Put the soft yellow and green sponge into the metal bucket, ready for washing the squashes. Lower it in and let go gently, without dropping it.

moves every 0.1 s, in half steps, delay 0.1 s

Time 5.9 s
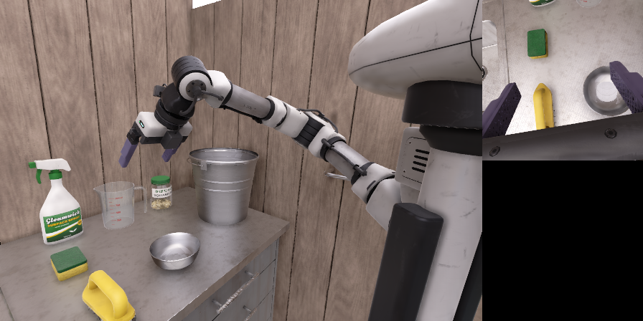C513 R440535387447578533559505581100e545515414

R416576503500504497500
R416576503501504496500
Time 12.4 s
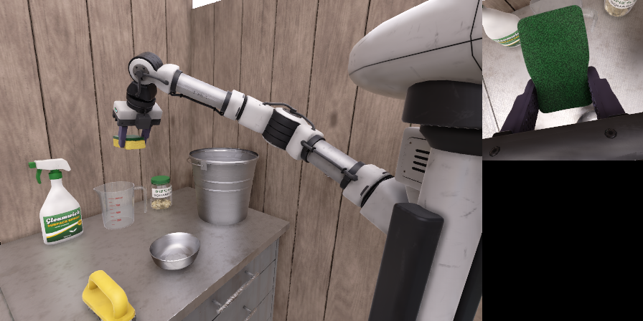C513 R422526422463585537571501570049e528511401

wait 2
R500500500
hold
R498502499
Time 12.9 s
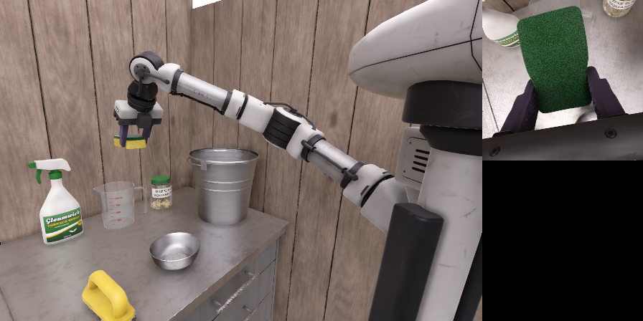C513 R422526422463585537571500570049e528511401

hold
hold
hold
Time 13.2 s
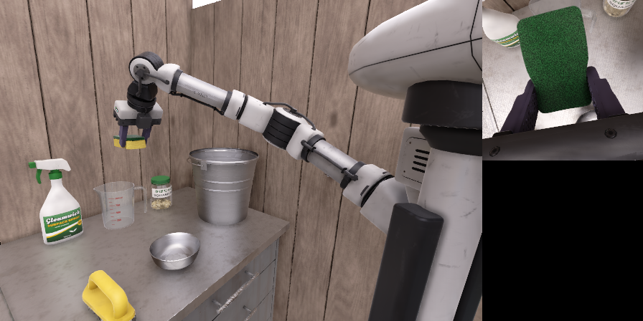C513 R422526422463585537571500570049e527511401

R502500504
R512498520500502500500
R529498548500502497500
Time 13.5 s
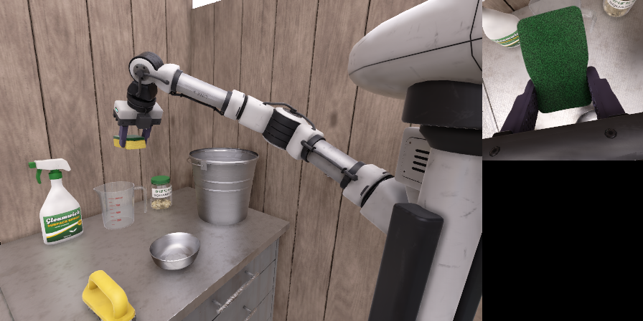C513 R422526423463585537571500570049e528511401

R553498582498504496500
R576498610497506498500
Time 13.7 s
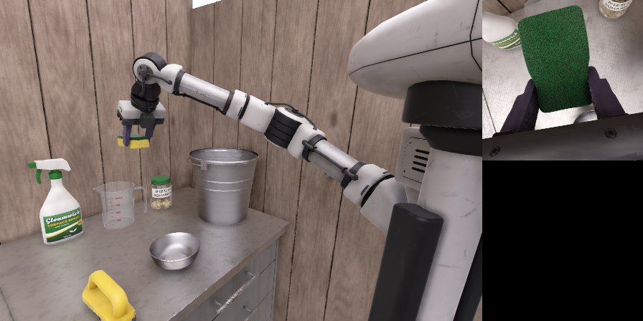C513 R425526426464585538572500569049e529511402

R600498632497506498500e580492550
R617496642497506498500e589490549
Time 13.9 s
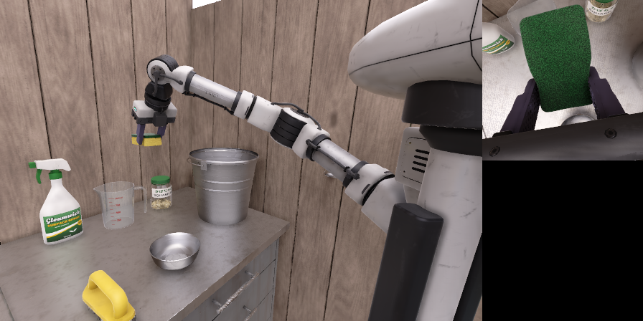C513 R434526440466586538574500568049e539511409

R630494642495506496500e596490542
R637494633497506498500e600492538
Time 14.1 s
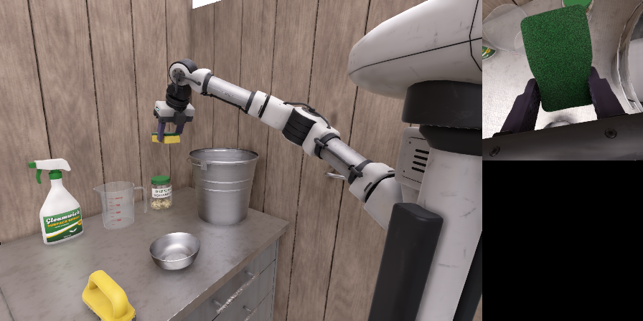C513 R443526451467587537575500567049e544510412

R637494620497506498500e595490528
R628496600498506499500e588492521
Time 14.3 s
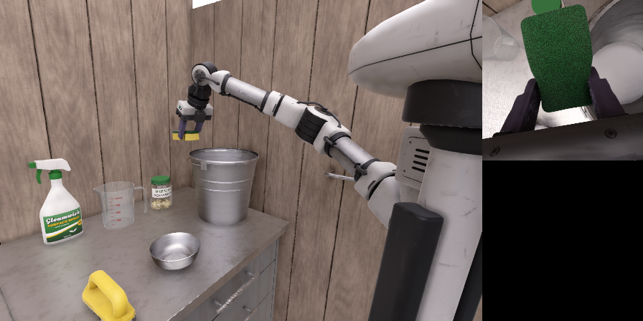C513 R461525468469588537576500565049e559509417

R608496579498506499500e571492513
R582496554
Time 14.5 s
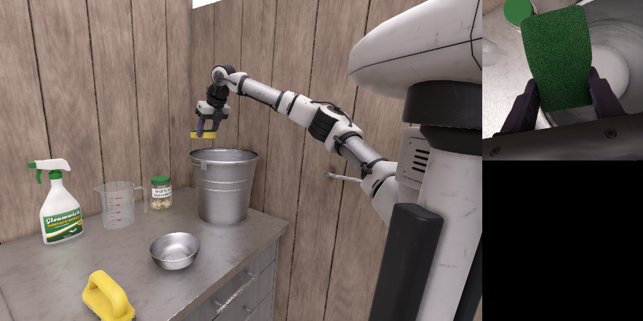C513 R474525477470588537578500563049e567508418

R548496530
R519498512
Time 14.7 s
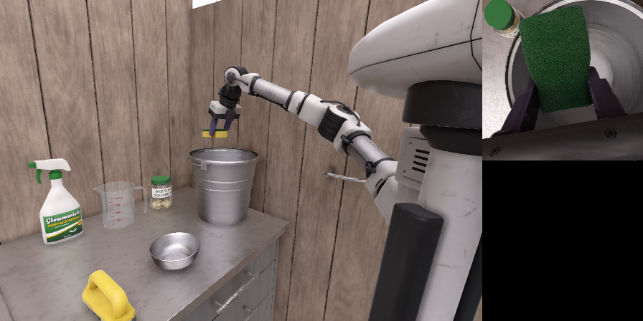C513 R480524482471588537578500562049e569508419

hold
hold
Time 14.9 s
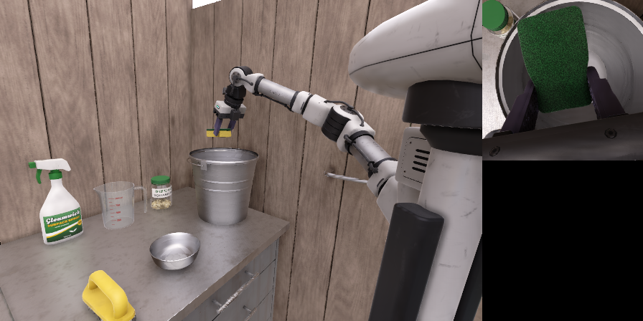C513 R482524483471588537578500562049e571508419

hold
R500502500
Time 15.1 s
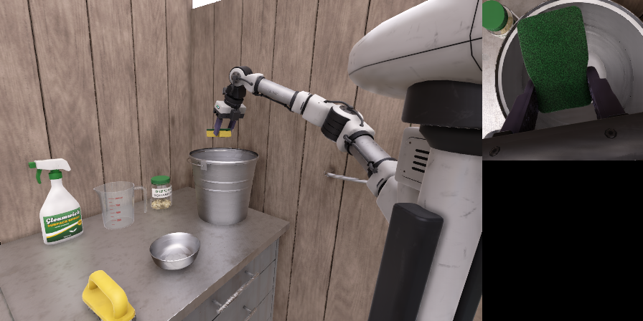C513 R482524483471588537578500562049e571508419

R499512502498500499500
R495536503495500496500e494506501
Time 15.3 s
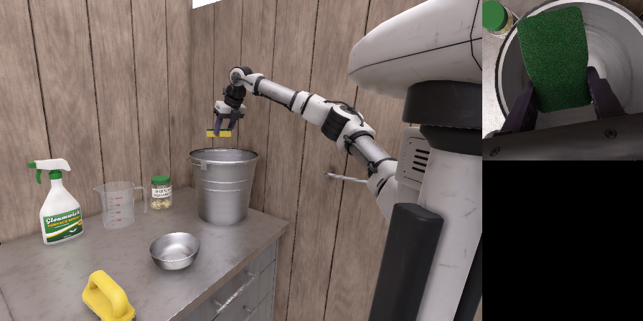C513 R482525483471588537578500562049e571509419

R491572505491500493500e488512503
R489608507486498492500e487520507
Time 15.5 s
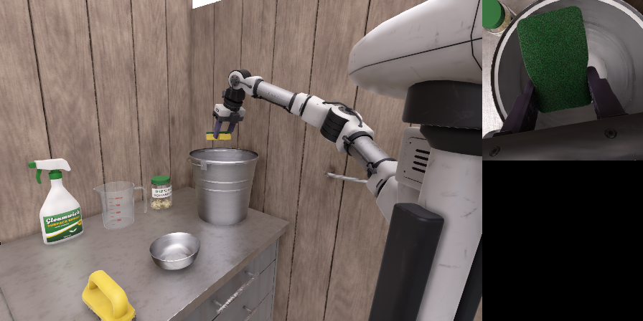C513 R481531484473590534578500562049e569509419

R491640508483498489500e481530511
R498660509481500488500e479536511
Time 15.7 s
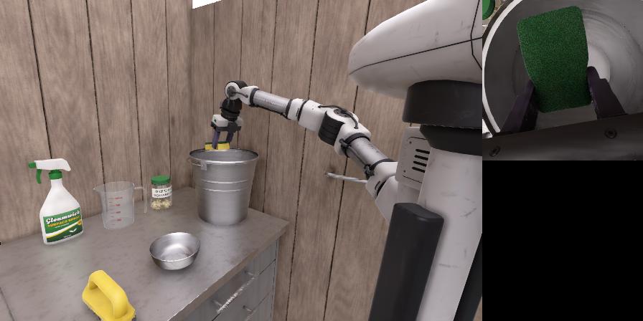C513 R480545485476593529578501563049e568512420

R507670508481502485500e474540510
R515668504481502485500e475540509
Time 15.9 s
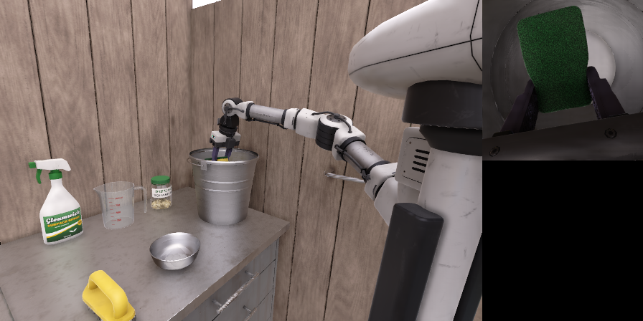C513 R481562486481596523578501562049e565517421

R523654503483504486500e477536507
R527634501486504489500e482532506
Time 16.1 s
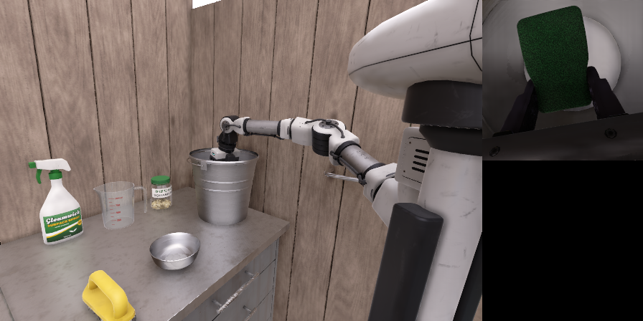C513 R483578487486598517579501561049e563520422

R527606501492504491500e491526505
R521574499495502493500e489516504
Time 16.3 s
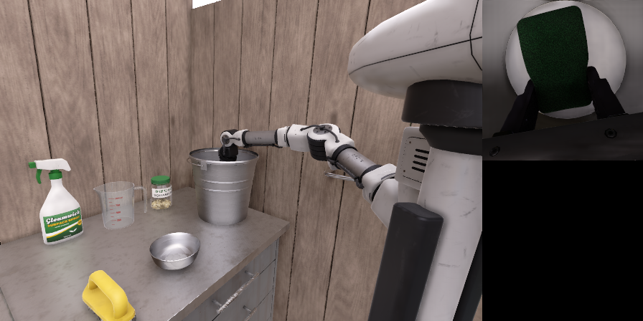C513 R485587487489598514580501560049e562522423

R513540500497502495500
R506512502
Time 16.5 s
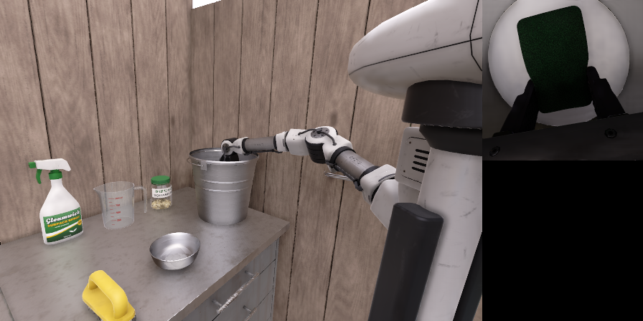C513 R487594487491599512580500560049e561524423

hold
hold
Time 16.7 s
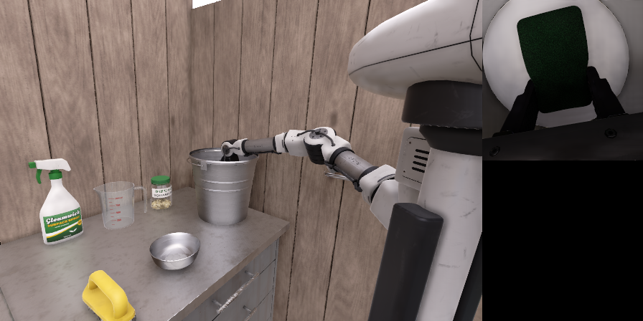C513 R487595487491599512580500560049e560525423

hold
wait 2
R500502500e492486494
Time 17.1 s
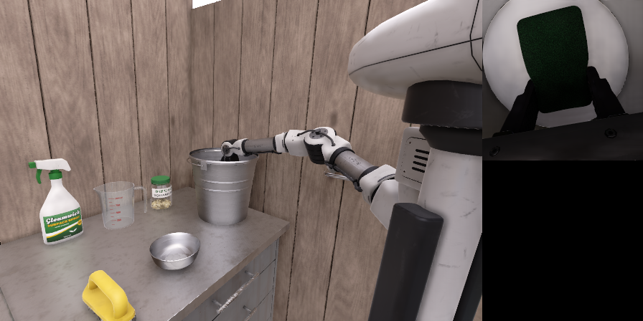C513 R487595487491599512580500560049e560525423

Re485472486
Re480468484
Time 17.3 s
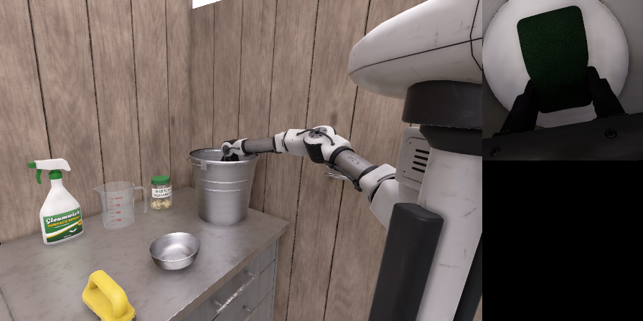C513 R487595487491599512580500560049e559522422

R501500498e480470484
Re478474486
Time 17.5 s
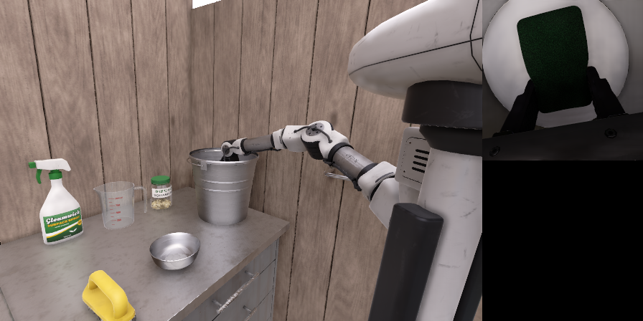C513 R487595487491599512580500560049e558520421

R502500501e483480486
Re489488491
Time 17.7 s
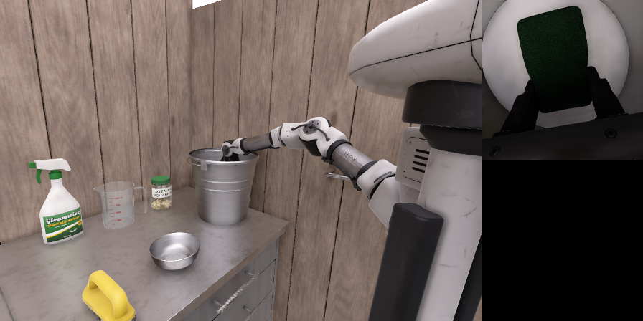C513 R487595487491599512580500560049e556518419

hold
hold
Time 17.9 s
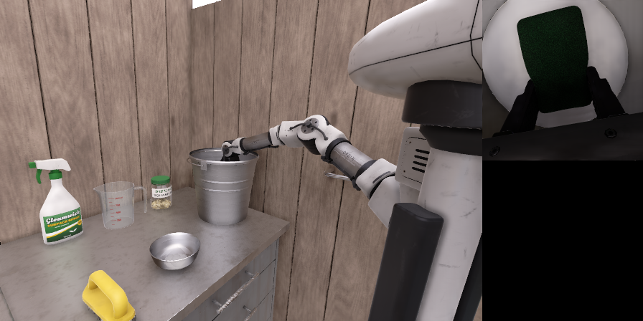C513 R487595487491599512580500560049e554516419

hold
R501512498
R501524498500500500530e508518509
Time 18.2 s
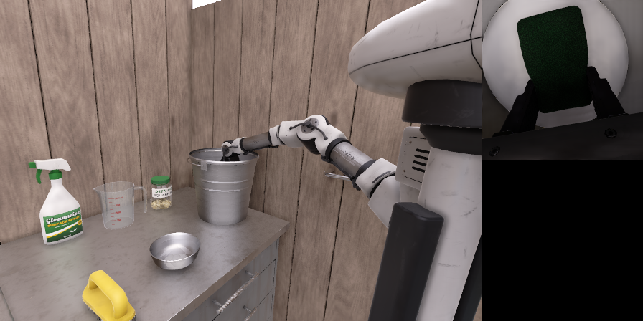C513 R487595487491599512580500560049e554516419

R500522500e510520510
hold
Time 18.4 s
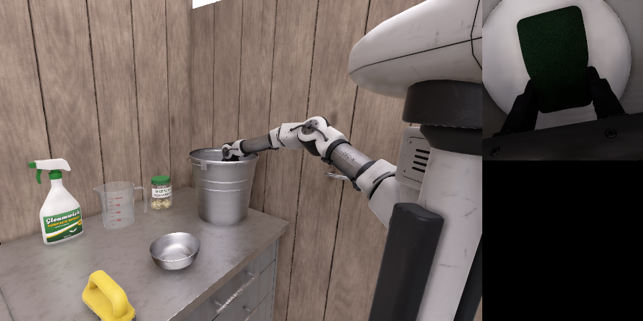C513 R487598487491599512580500560050e555518419

hold
hold
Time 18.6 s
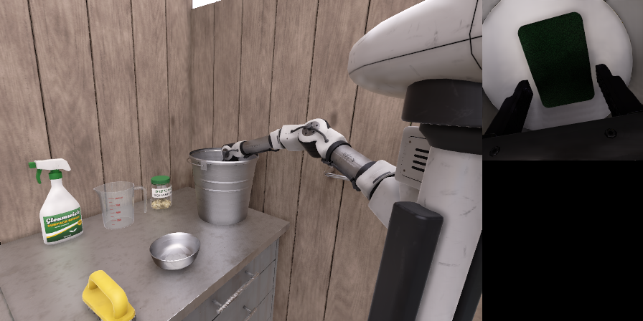C513 R487598487491599512580500560078e555519420

hold
R500496500500500500503
